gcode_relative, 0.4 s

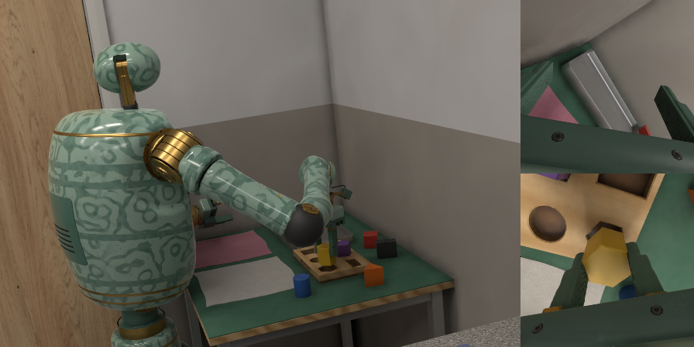R 432 -266 76, 1 0 -100, 18 -98 0, 40. L 450 221 104, 99 -14 -5, -7 -70 71, 110. Base. Camera -538 -1502 656, 53 82 -22, 82 -56 -12

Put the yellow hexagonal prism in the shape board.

T1 G91 G1 X-0.1 Y0.9 Z-8.7 A0.0 B0.0 C0.0 S0.8
